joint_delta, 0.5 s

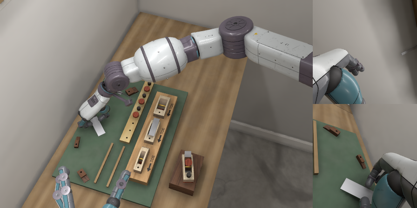R joints 84 33 -87 71 80 -40 -17, 856 -110 28, 10 -8 -99, 61 79 -1, 13, tips 24 34 134, 26 79 136, 9 56 79. L joints 18 30 11 131 68 -38 76, 610 221 428, 33 -93 17, -94 -34 1, 119, tips 22 14 152, 30 -130 154, 6 -130 154. Torso joints 535. Base. Camera 369 444 1130, 22 -54 -81, -92 -38 1

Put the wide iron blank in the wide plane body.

R508525464658102467767487t501507497i501492496m500499501 B500500500
